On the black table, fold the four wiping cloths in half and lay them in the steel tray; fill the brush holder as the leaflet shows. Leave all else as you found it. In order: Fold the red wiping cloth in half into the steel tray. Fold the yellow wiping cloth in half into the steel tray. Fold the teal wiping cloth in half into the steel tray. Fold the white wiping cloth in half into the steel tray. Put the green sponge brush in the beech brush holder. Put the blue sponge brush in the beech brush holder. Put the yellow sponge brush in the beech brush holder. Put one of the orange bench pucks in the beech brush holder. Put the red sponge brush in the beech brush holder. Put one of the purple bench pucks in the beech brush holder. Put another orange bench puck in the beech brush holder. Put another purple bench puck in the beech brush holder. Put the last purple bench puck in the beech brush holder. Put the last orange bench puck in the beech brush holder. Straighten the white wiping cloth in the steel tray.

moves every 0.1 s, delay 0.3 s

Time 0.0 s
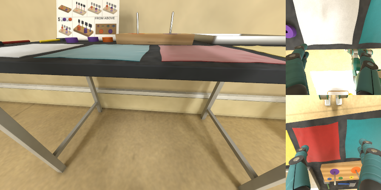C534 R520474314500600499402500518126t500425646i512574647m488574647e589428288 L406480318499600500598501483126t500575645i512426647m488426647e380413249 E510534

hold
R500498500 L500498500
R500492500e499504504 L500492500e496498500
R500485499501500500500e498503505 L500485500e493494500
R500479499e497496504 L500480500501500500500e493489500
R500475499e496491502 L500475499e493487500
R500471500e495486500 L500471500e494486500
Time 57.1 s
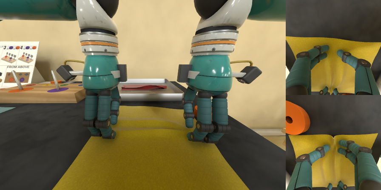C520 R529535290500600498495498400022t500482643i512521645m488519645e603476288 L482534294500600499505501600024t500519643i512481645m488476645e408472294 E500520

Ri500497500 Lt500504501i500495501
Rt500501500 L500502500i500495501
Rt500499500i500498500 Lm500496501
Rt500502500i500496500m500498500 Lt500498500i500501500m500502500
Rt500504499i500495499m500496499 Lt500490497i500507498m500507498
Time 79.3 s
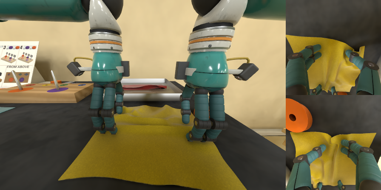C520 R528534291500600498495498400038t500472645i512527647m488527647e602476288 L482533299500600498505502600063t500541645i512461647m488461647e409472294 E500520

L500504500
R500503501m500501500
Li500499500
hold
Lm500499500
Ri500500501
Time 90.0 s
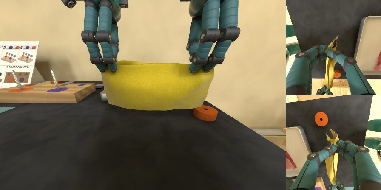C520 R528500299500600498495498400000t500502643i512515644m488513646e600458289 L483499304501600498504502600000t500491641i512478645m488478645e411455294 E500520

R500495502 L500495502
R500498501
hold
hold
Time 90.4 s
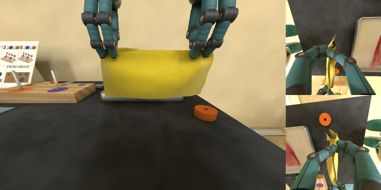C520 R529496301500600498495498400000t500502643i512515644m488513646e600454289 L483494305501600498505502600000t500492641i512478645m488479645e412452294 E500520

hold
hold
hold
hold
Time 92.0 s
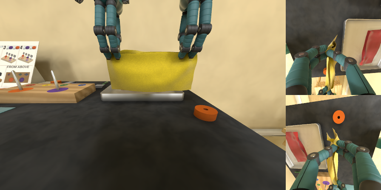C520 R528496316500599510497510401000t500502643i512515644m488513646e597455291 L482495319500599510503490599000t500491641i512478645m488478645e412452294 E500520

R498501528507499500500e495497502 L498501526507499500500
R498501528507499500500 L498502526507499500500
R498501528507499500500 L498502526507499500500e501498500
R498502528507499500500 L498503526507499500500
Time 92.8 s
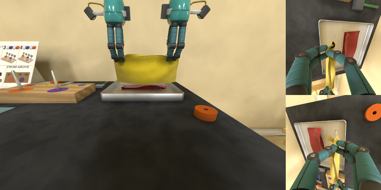C520 R526498342500595531500531405000t500502643i512515644m488513646e592456293 L480496343500595531499469595000t500491641i512478645m488479645e414453295 E500520

R500508526506500500500 L500508525506500500500
R499510524506500500500 L500510524506500500500
R500513522505500500500 L500512522505500500500
R500516519504500501500 L500515519505500500500
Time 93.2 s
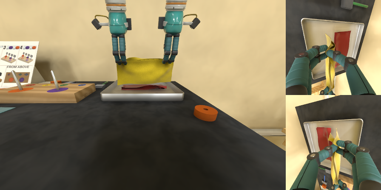C520 R526501354500592539500539408000t500502643i512515644m488513646e589458295 L479499355500592539499461592000t500491640i512478645m488478645e417455296 E500520

R500516515504500501500 L500517516504500500500
R500514511503500500500 L500516511503500500500
R499511507502500500500 L500511506
R500506503 L500505503501500500500
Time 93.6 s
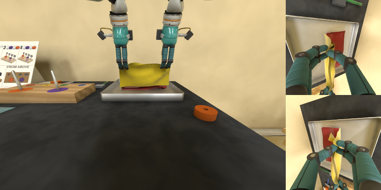C520 R526506362500590545500545410000t500502643i512515644m488513646e588461296 L479505363499590544499456590000t500492641i512478645m488479645e418458297 E500520

R500502500501500500500 L500501501
hold
hold
hold
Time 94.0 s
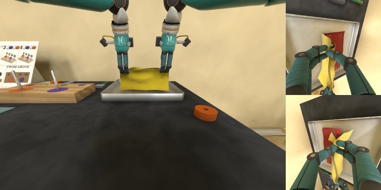C520 R526510365500588547500547412000t500502643i512515644m488513646e587464296 L480508366499589546499454589000t500491641i512478645m488479645e419461298 E500520

hold
hold
hold
hold
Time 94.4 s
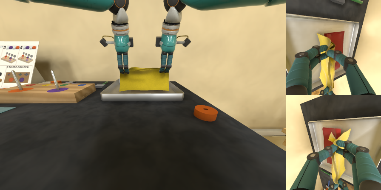C520 R526510365500588547500547412000t500502643i512515644m488513646e587464296 L480509366499589546499454589000t500492641i512478645m488479645e419461298 E500520

hold
hold
hold
R500498503 L500498502501500500500
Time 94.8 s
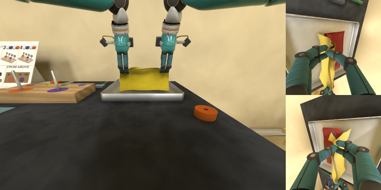C520 R526510365500588547500547412000t500502643i512515644m488513646e587464296 L480508366499589546499454589000t500491641i512478645m488479645e419461298 E500520

R500496505501500500500 L500496505502500500500
R500494508502500500500 L499494508503500500500
R500493510503499500500 L500494510503501500500
R500493512503499500500 L500494511503501500500
R500495512503500500500 L500496512503500500500
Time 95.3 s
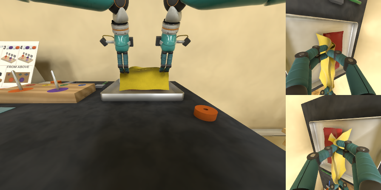C520 R526509366500588548500548412000t500502643i512515644m488513646e587463296 L479507368499588548499452588000t500492641i512478645m488479645e419461298 E500520

R500497512503500500500 L500498512503500500500
R500499513503500500500 L500500512503500500500
R500501512503500500500 L500501512503500500500
R500503510 L499503511
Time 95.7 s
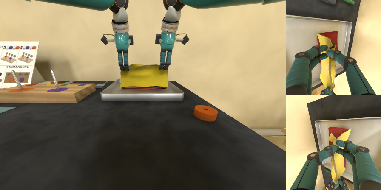C520 R526507371500586551501551414000t500502643i512515644m488513646e585463297 L479505372500586552500448586000t500491641i512478645m488479645e421460298 E500520

R500506508502500500500 L500505508502500500500
R500507505 L500507504
R500509501 L500510500
R500510497 L500510497
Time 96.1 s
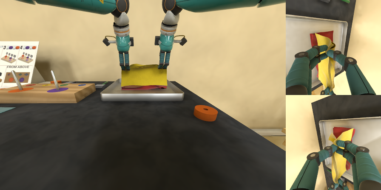C520 R526507376500584555501555416000t500502643i512515644m488513646e583464297 L479506378500584555500445584000t500492641i512478645m488479645e423462299 E500520

R500511494 L500511494
R501511492 L500510492
R500510490499500500500 L500510490499500500500
R500510489 L500510490
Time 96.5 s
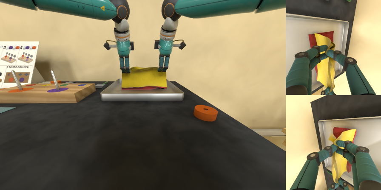C520 R526511377500583555501555417000t500502643i512515644m488513646e583466297 L479509378500583556500444583000t500491641i512478645m488479645e423463299 E500520

R501510489498500500500 L500509489499500500500
R500509489 L500509489498500500500
R500508489498500500500e505499498 L500509489
R500509489 L500509488498500500500
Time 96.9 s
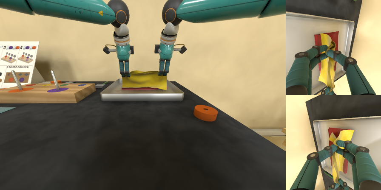C520 R526515373500584555501555416000t500502643i512515644m488513646e586468296 L479514374500583555500445583000t500491641i512478645m488479645e420465298 E500520

R500508489499500500500 L500508488
R501509488498500500500 L500509488498500500500
R500508488 L500508488
R500508488498500500500 L499508488498500500500
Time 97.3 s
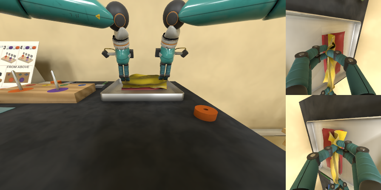C520 R526519368500585553501553415000t500502643i512515644m488513646e588469296 L479518369499585553500447585000t500491641i512478645m488479645e418467297 E500520

R500507488 L499508488
R500507488498500500500 L500507488498500500500
R501507487498500500500 L500506488498500500500e496499499
R501507487498500500500 L500506487498500500500e496499499
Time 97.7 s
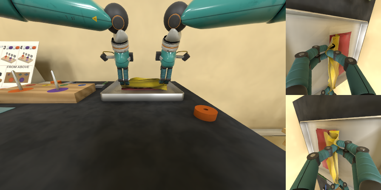C520 R526523362500586551501551414000t500502643i512515644m488513646e590470295 L479521363499586551500449586000t500491641i512478645m488479645e416469297 E500520

R500507487498500500500 L500506487498500500500e496501498
R500506488498500500500 L500506487498500500500e496502498
R500506488498500500500 L500507487498500500500e495502498
R500507487498500500500 L500508488498500500500
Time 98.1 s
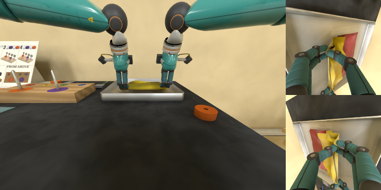C520 R526526357500587549501549413000t500502643i512515644m488513646e592472294 L479524358500587549500451587000t500491641i512478645m488479645e414469296 E500520

R500505490 L500505490
R500504493499500500500 L500504493499500500500
R500502496 L500502496
L500500499
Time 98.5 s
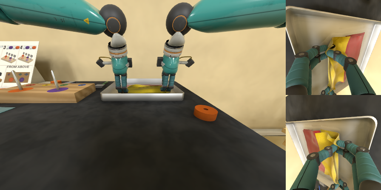C520 R526529350499589546501546411000t500502643i512515644m488513646e594473293 L479527352500589546500454589000t500491641i512478645m488479645e412470295 E500520

hold
hold
R500495503 L500495503
R500490506501500500500 L500490506501500500500
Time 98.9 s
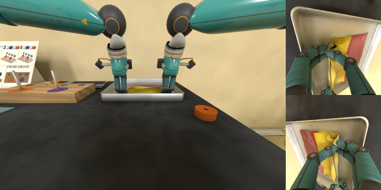C520 R526530349500589545501545411000t500502643i512515644m488513646e594473293 L479528350500589546500454589000t500491641i512478645m488479645e412470295 E500520

R500485509502500500500 L500485509502500500500
R500482510503500500500 L500482511503500500500
R500480511504501500500 L500480512503500500500
R500480512504501500500 L500480513503500500500
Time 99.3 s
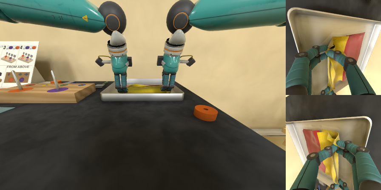C520 R526526351499588547501547412000t500502643i512515644m488513646e594471293 L479524352500588547500453588000t500492641i512478645m488479645e412469295 E500520

R500480512503500500500 L500480513504500500500
R500480513503500500500 L501480513504500500500
R500480513504500500500 L500480513504500500500
R500481513505500499500 L500481513504500500500
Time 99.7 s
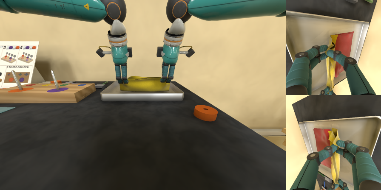C520 R526517357500586551500551414000t500502643i512515644m488513646e593468294 L479516358500586551500449586000t500491641i512478645m488479645e413465296 E500520

R500482514505500500500 L500482515504500500500
R500483515504500500500 L501483515505500500500
R500485517504500500500 L500486516505500500500
R499487518505500500500 L500488517504500500500
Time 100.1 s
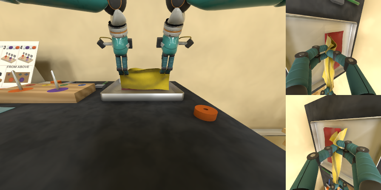C520 R526509362500583556501556417000t500502643i512515644m488513646e591465294 L479508363500583556500444583000t500491641i512478645m488479645e414462296 E500520

R499491519505500500500 L500491519504500500500
R500495520504500500500 L500494521504500500500
R500498522503500500500 L500497522504500500500
R500499523503500500500 L500500523504500500500
